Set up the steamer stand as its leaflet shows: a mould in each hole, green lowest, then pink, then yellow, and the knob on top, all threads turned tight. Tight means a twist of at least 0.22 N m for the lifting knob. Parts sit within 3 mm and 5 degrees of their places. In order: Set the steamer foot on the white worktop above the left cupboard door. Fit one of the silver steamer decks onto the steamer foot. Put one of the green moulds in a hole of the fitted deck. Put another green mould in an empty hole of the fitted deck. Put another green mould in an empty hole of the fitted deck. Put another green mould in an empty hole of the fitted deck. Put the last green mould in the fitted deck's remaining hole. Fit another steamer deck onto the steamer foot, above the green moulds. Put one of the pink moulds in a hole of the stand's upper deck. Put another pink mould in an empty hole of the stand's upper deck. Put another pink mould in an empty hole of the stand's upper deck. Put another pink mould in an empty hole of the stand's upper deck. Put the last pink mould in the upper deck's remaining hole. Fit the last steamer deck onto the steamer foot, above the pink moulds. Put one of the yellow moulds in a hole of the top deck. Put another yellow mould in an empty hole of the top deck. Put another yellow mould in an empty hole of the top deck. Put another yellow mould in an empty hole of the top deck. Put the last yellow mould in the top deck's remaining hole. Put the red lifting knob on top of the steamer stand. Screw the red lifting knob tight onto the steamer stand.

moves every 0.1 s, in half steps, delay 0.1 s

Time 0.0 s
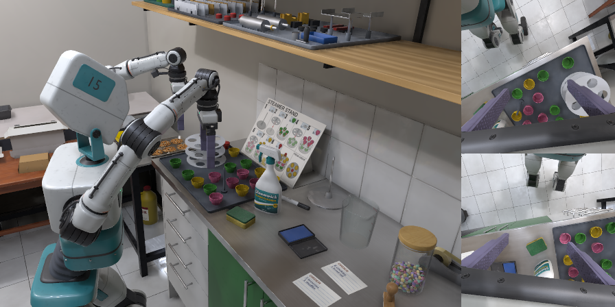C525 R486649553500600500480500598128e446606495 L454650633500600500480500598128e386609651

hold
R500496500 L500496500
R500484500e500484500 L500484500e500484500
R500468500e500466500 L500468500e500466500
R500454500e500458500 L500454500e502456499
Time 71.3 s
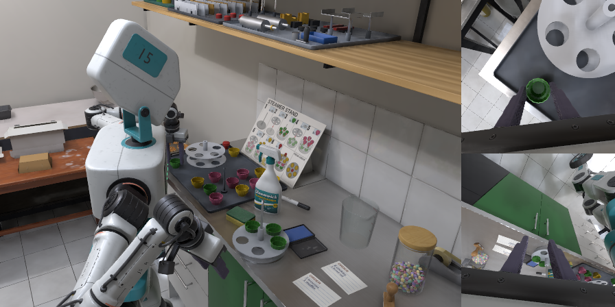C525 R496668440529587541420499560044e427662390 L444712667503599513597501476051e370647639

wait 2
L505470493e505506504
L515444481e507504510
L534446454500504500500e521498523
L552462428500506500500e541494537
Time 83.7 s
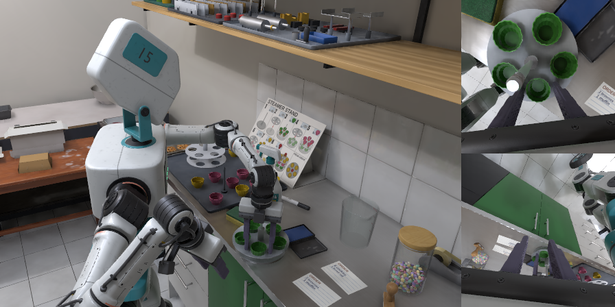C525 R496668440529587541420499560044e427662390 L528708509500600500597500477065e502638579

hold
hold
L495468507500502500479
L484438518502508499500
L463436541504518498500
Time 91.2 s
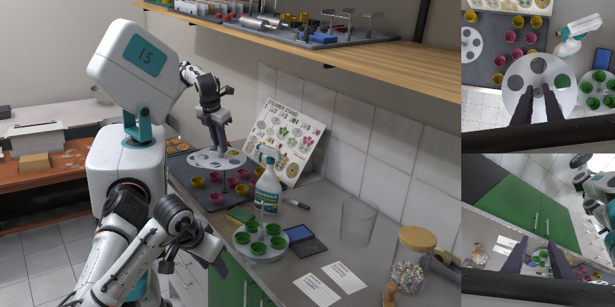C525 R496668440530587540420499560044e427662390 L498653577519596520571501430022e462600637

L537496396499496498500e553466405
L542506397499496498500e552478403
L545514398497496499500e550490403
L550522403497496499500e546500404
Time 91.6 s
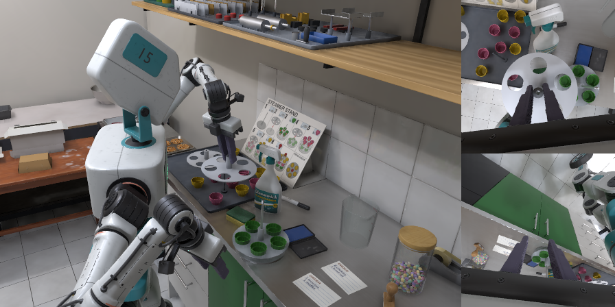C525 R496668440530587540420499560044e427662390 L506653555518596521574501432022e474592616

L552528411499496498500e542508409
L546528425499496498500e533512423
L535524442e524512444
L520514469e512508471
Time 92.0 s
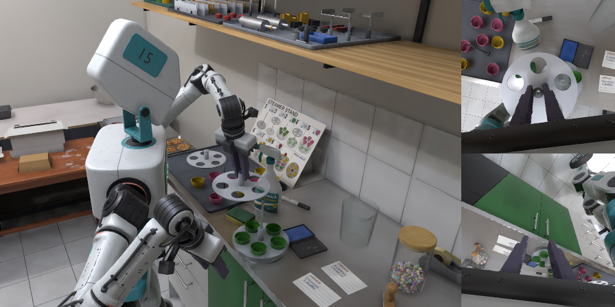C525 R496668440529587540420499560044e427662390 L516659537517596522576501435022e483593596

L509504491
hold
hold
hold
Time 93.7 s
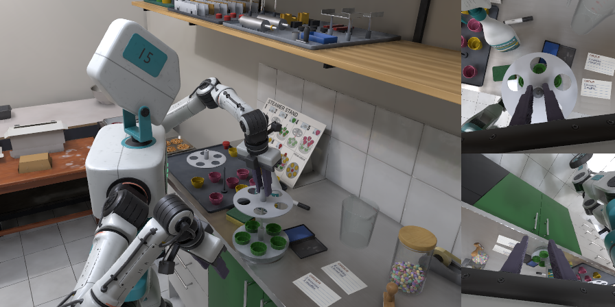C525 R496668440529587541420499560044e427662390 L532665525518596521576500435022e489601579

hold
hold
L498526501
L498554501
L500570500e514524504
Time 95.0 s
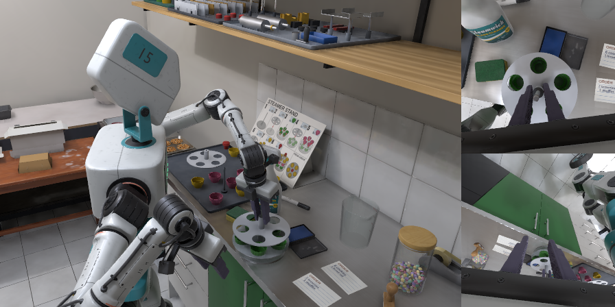C525 R496668440530587541420499560044e427662390 L532691525518596521576500435034e495611580

hold
hold
L503468505496498502521
L509438516496496505500
L518436542490492510500
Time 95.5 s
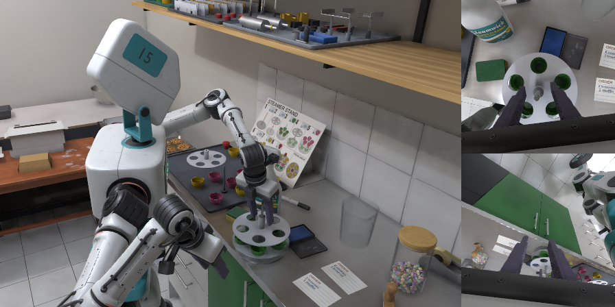C525 R496668440529586541420499560044e427662390 L532688525517596520576500435065e495610581

L521448568483488514500e493492579
L504464587483488514500e484492600
L478476594485490510500e475494609
L459486593490494507500e466496609
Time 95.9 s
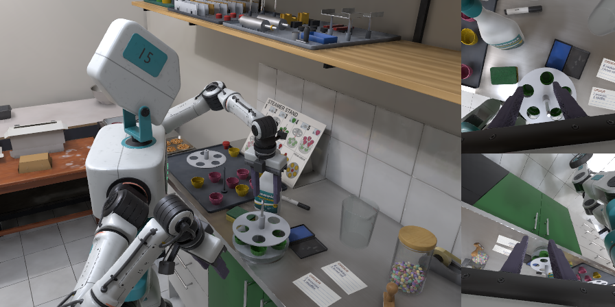C525 R496668441529586541420499560044e427662390 L535677539508599511581500441066e493607597

L449492591494496506500e458498603
L446496593496496505500e451504599
L444496594496494505500e445508596
L444496594496494505500e439512590
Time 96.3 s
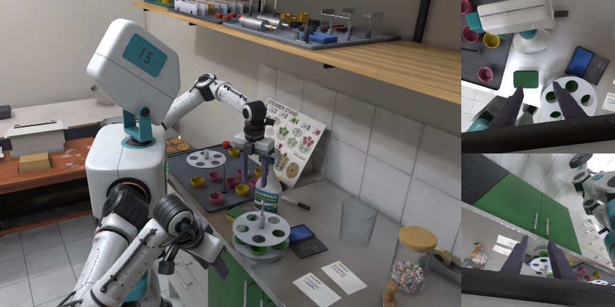C525 R496668440529586541420499560044e427662390 L525674559504600504583499444066e483607621

L446496593497496506500e434518584
L446496593497496506500e429524579
L446496593497496506500e425530575
L454502596496496505500e423536567
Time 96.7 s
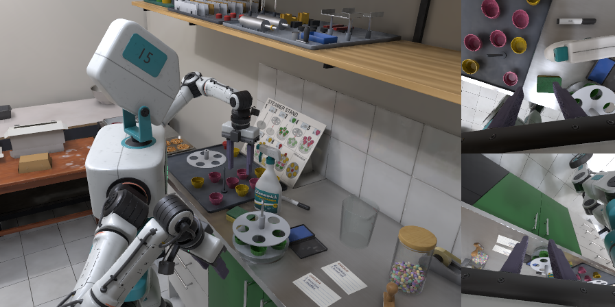C525 R496668440529586541420499560044e427662390 L513673580501600500585499447066e468611641

L465510599496496505500e425544559
L483522603e436544546
L500536600e450544534
L518546595e466534521
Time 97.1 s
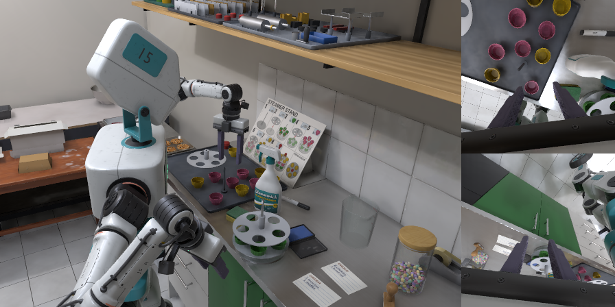C525 R496668441530586541420499560044e427662390 L506675601499600496586499450066e452621654

L531552590504500500500
L538554586
L539558584504500498500
L540558585505500497500
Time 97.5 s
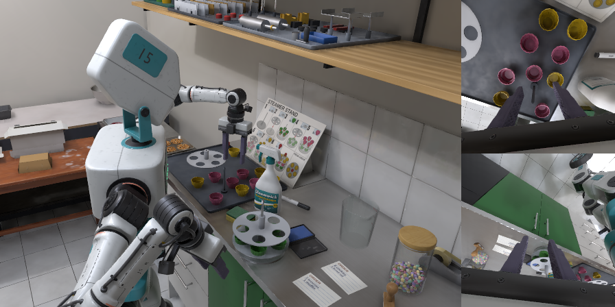C525 R496668440530586541420499560044e427662390 L511686621498600497586500449066e446628658

L539554584
L534546570505500497500
L525536555
L516518530
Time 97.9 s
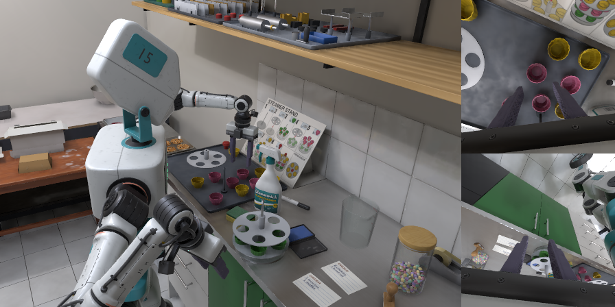C525 R496668441530586541420499560044e427662390 L519698639499600499586501449066e447632658

hold
L502500499
hold
L500504500
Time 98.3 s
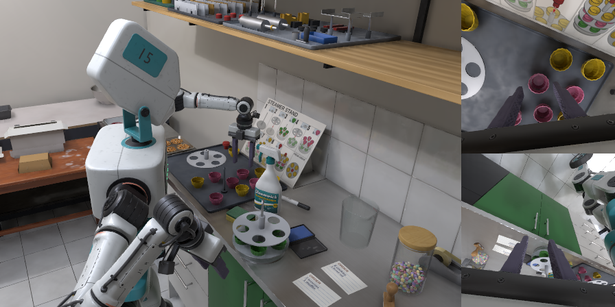C525 R496668440530586541420499560044e427662390 L521701643500600500586500449066e448633658

L502524499
L501546497e506504499
L501550497
L502542499499500498480
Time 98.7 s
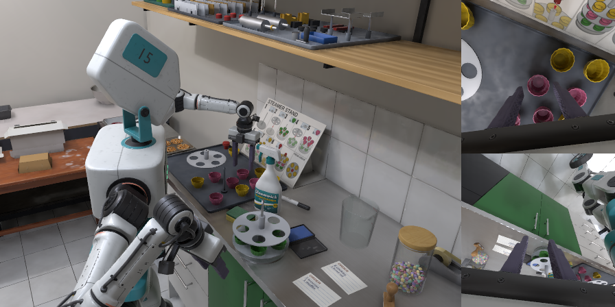C525 R496668440530587541420499560044e427662390 L521706643499600500586501449066e448634658

L500526500
L500510500
hold
hold
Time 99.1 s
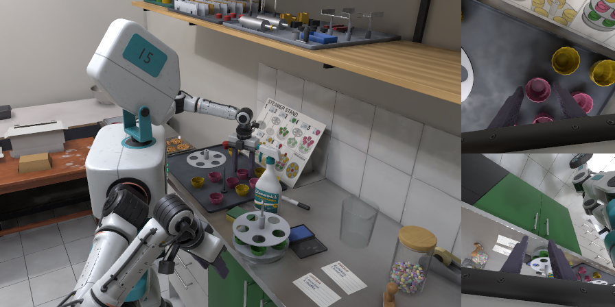C525 R496668441529587541420499560044e427662390 L521712642500600500586500449058e448635658

hold
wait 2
L501500502500500500493
L501500502500500500504
hold
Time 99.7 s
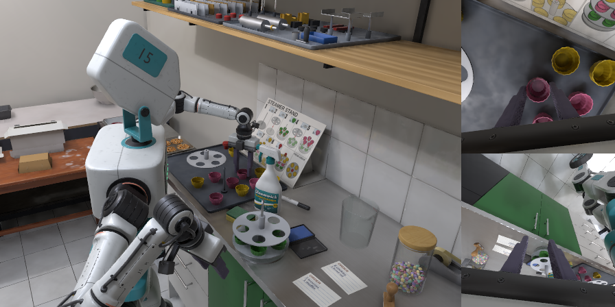C525 R496668440529587541420499560044e427662390 L521712643500600500586500449051e448635658

hold
L498468492500502500500
L495434482500504500500
L490420460501508502500
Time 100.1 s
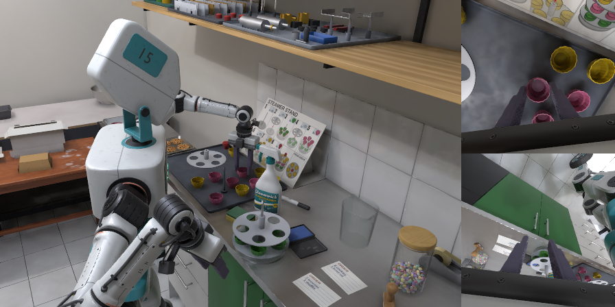C525 R496668441529587541420499560044e427662390 L521707641500600500586500448051e448635658

L483424434499512503500
L480428422499512503500e510472493
L478430417496510502500e512464489
L477436412496506502500
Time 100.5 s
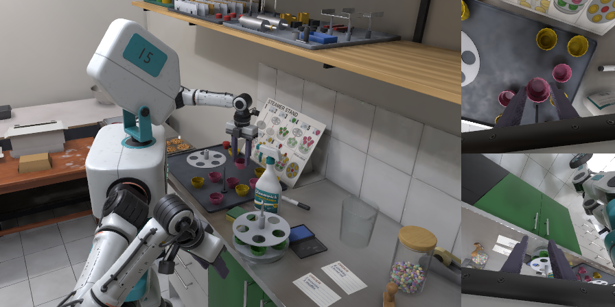C525 R496668440529587541420499560044e427662390 L517691627500600500581500442051e448630657

L479442407496500505500
L479450402496496505500
L480458400495492503500
L480464397495488503500e535462472
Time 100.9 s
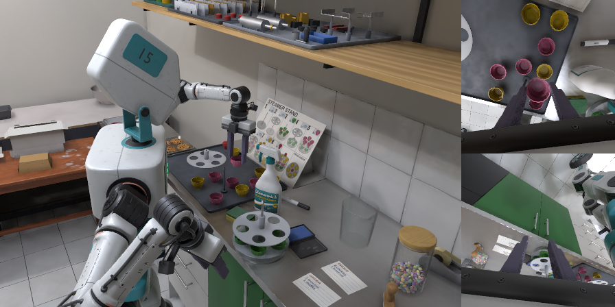C525 R496668440529587541420499560044e427662390 L512678606498600498582500442051e454623654

L483468393495486503500e540458465
L491476391495488503500e547462456
L501486393496490502500e556466447
L515498394e561468437
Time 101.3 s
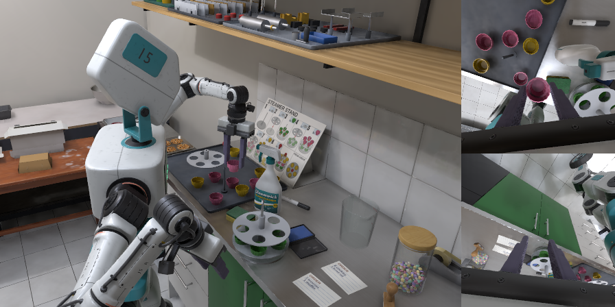C525 R496668440529587541420499560044e427662390 L509672583497600495587501450051e463614646

L527510394500498500500
L535518397503500496500
L541524400503502496500
L543526404503504496500e559494411
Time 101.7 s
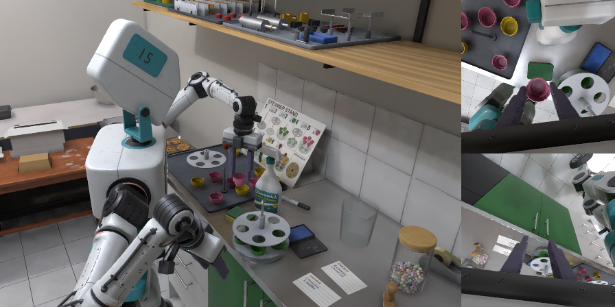C525 R496668440530587540420499560044e428662390 L515674560497600497587501451051e478608629

L544526405502504495500e551496409
L538522420502504495500e540502419
L530518438503502496500e529506436
L519510467e515504465
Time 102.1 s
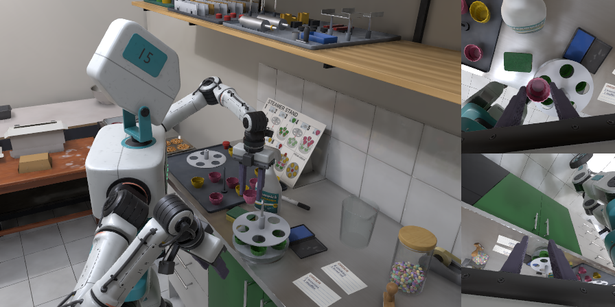C525 R496668440530587540420499560044e427662390 L523680541499600500586501449051e489608610

hold
hold
hold
L500524500
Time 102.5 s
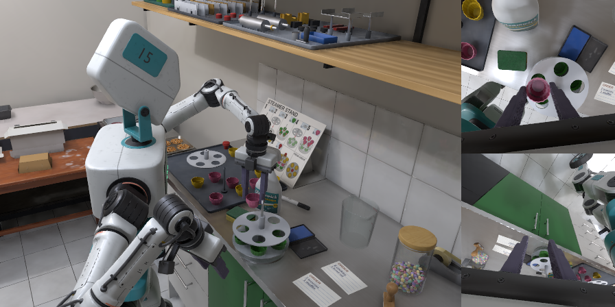C525 R496668441529587541420499560044e427662390 L525680538500600500586500449051e491608605

L499550498
L499558498
L502552499
L500544500e506514499
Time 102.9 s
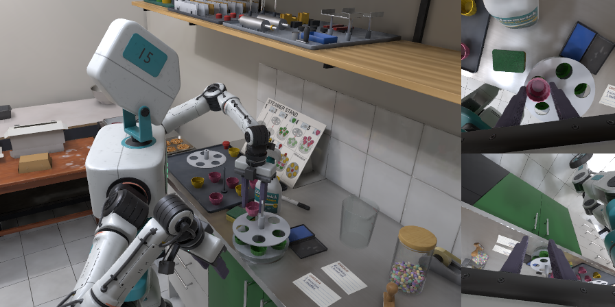C525 R496668440529587541420499560044e427662390 L525690538499600500586501449051e493612605

L498534501500500500514e504508498
L500518500
hold
L500500500
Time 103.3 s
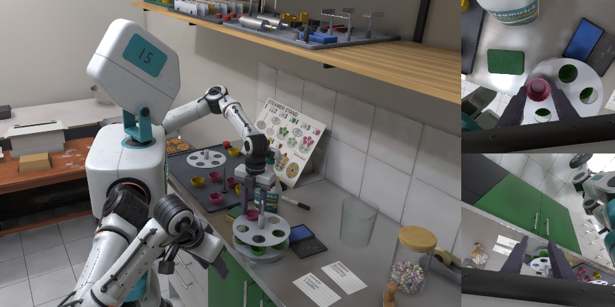C525 R496668440529587541420499560044e427662390 L525696538499600500586501449059e494615605

hold
hold
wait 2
L493472504
L483448514
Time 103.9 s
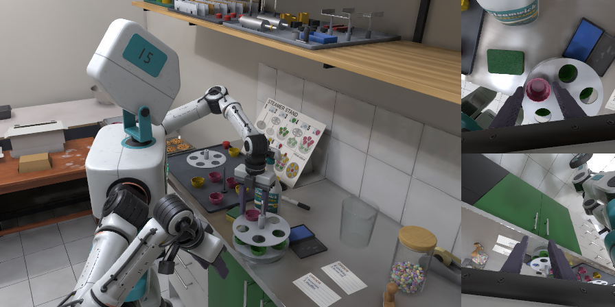C525 R496668440529587541420499560044e427662390 L525696538499600500586501449065e494615605

L457460535
L435484556e461478567
L427500571e453484578
L430506577
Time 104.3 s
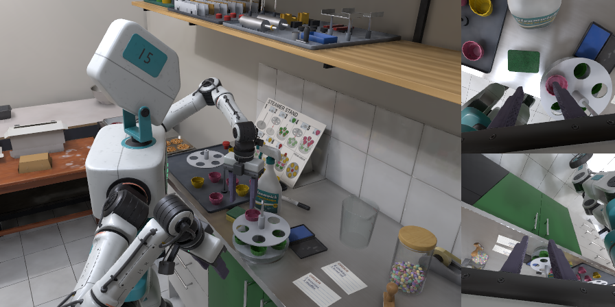C525 R496668440529586541420499560044e427662390 L514689547500600500586500449065e488610614

L439514581
L446520586
L453524589e440522578
L461528592e434526575
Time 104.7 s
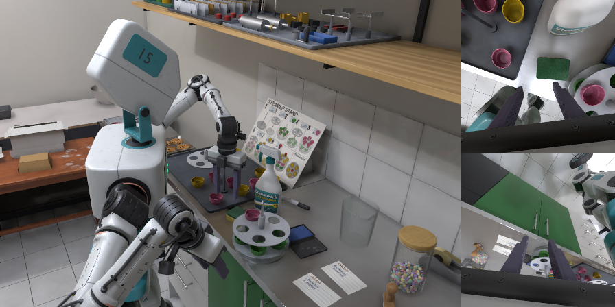C525 R496668440529586541420499560044e427662390 L501692566500600500586500449065e477612633

L468532592e428536573
L472532590e425544568
L478528578e433538552
L484522559
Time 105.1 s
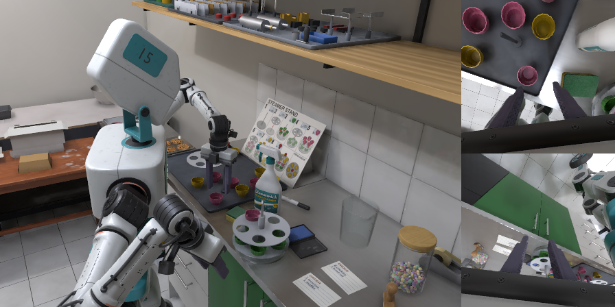C525 R496668441529586541420499560044e427662390 L494699585500600499586500449065e460620649

L489510531
L496502509
hold
hold
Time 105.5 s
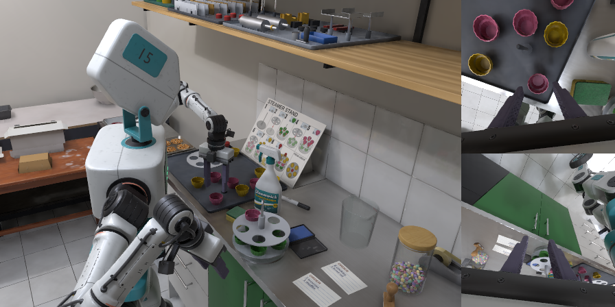C525 R496668440530586541420499560044e427662390 L493701591500600500586500449065e453624654

L500524500
L500548500
L500552500
L500542500499500498481
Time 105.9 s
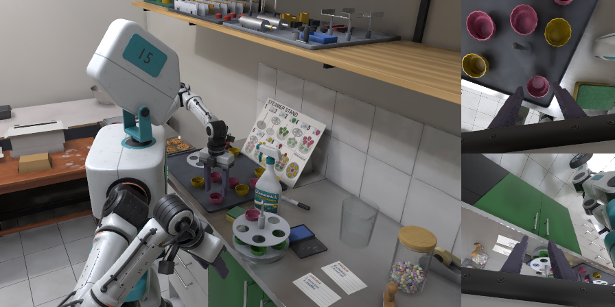C525 R496668440529587541420499560044e427662390 L493707591499600500586501449065e455626654

L500526500
L500510500
hold
L500502500
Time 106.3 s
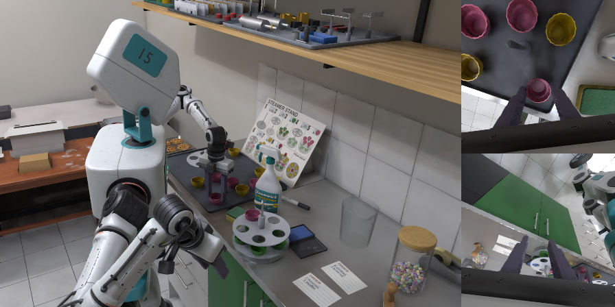C525 R496668440530587541420499560044e427662390 L493712591500600500586500449053e455628654

hold
hold
L500502500500500500492
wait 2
L503472494
L507444483500500500504e508468489
L515438456e537452468
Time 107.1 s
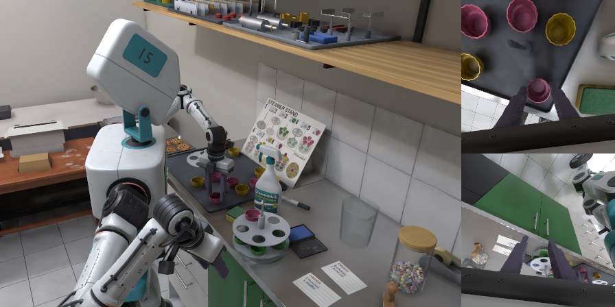C525 R496668441529587541420499560044e427662390 L493710591500600500586500449051e455628654

L524448428e565450449
L530454413e576452434
L531456410e569458431
L530458409e563464427
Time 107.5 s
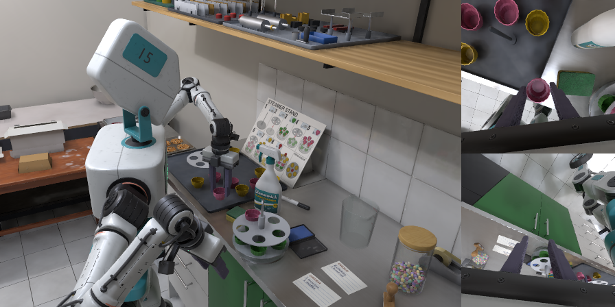C525 R496668440529587540420499560044e427662390 L498698577500600501586501449051e467617644

L530462409e557468424
L532464408e550472420
L532468408e546478418
L532472408e543482415
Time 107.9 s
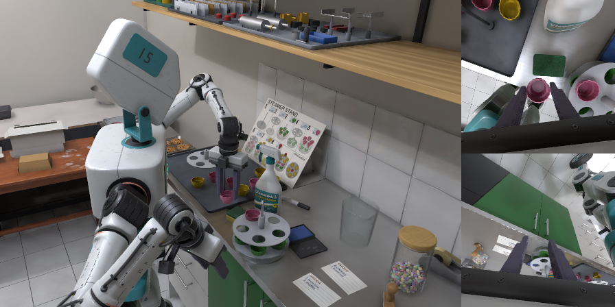C525 R496668440529587540420499560044e427662390 L504689557500600501586501449051e481609626

L533474405e537486414
L533476405e532492412
L532480408e526496413
L528486421e519498426
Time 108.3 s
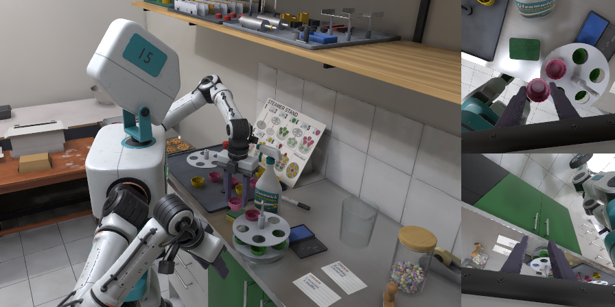C525 R496668440529587540420499560044e427662390 L511683536499600501586501449051e489606606

L520490441e512502443
L512494468e505502472
Le501500493
hold
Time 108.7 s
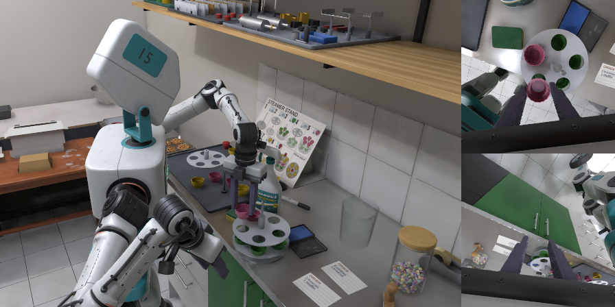C525 R496668440529587541420499560044e427662390 L516680522500600501586501449051e492606593

hold
L500526500
L498550501
L498558501
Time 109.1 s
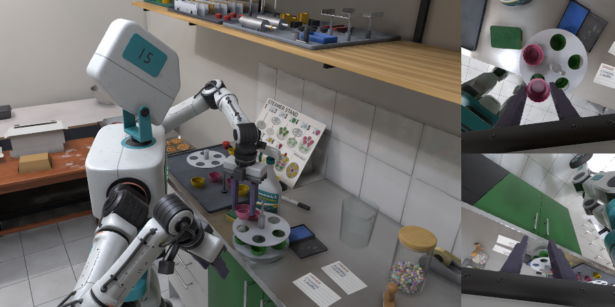C525 R496668440530586541420499560044e427662390 L516682522500600500586500449051e493607593

L500552500e510518497
L500544500e507514496
L500534500500500500514e506512499
L498520501
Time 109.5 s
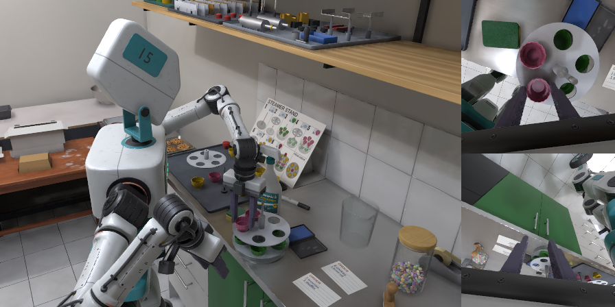C525 R496668440530586541420499560044e427662390 L516694522500600500586500449051e495611593

hold
hold
hold
hold
L493470504498502501500
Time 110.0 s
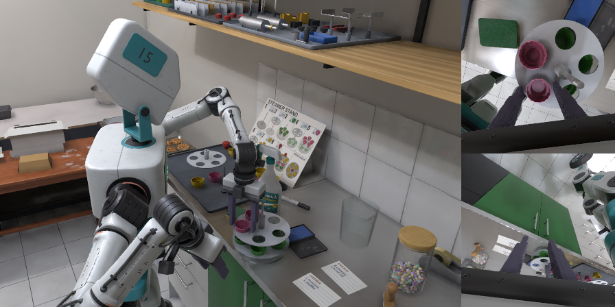C525 R496668440529587541420499560044e427662390 L516697523500600500586500449065e496612593

L483446514498504501500
L459454538498506501500
L437476559496508502500e470478571
L437492577e463482584
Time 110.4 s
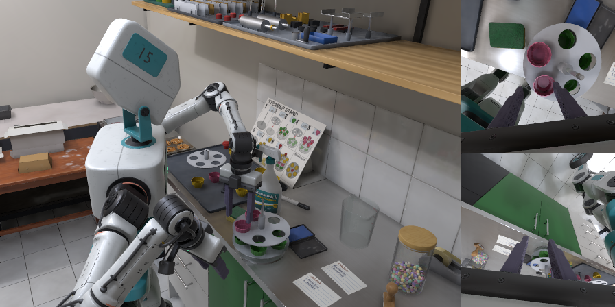C525 R496668440529586541420499560044e427662390 L511689526500600499585500447065e493609599

L447498590501502502500e463492586
L462504598503498501500e459502588
L474510603504492500500e454508587
L479512605506490499500e449512582
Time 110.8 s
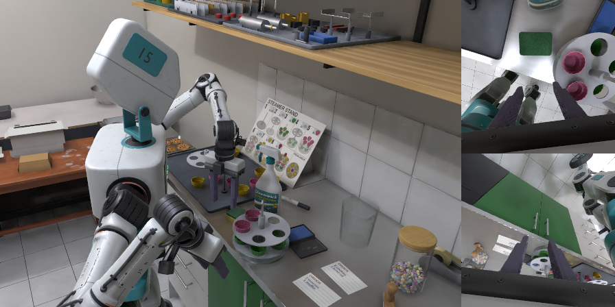C525 R496668440530586541420499560044e427662390 L500688545500600498584499445065e484606619

L484510604506488499500e443514576
L487512605506488499500e438520575
L485512606508490498500
L485510606508490498500
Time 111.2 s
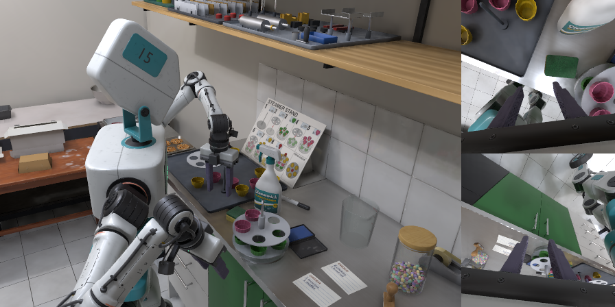C525 R496668440529586541420499560044e427662390 L496690568501600501588499452065e471610637

L487512605506488499500
L495514605504486500500e423542555
L507516605504486500500e426544547
L523518601503484501500e439544535
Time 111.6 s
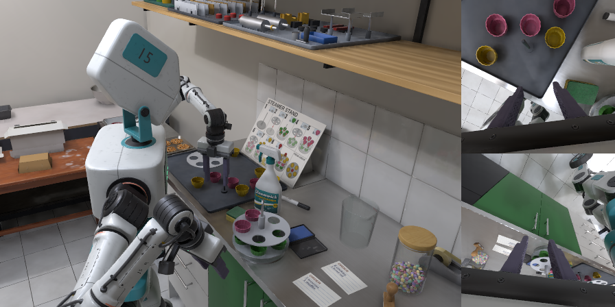C525 R496668441530586541420499560044e427662390 L493693591503600505592499460065e454619653

L536522596499482503500e454538525
L549524590496482502500e472530515
L554524582496482502500e489522508
L550522566496484502500e501510502
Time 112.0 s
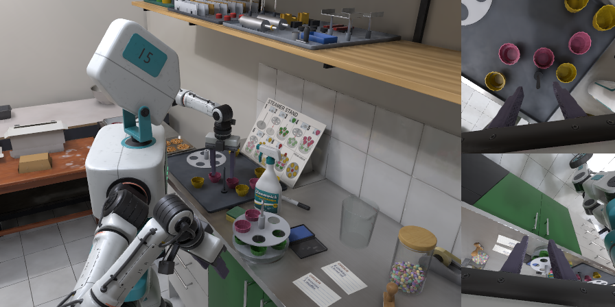C525 R496668440530586541420499560044e427662390 L501697612501600503596500472065e443628659

L541516551496488500500
L524508528
L509502509502498499500
L503500501
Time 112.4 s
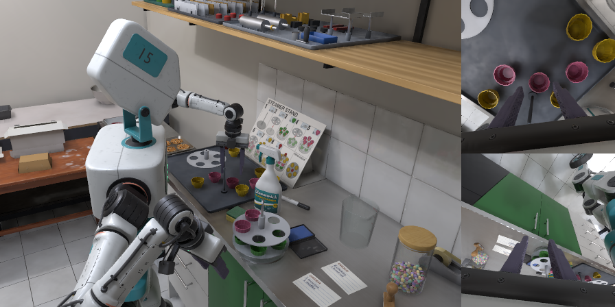C525 R496668441529587541420499560044e427662390 L509701623499600499598501481065e443630659

hold
L500504500
L502524499
L503544501
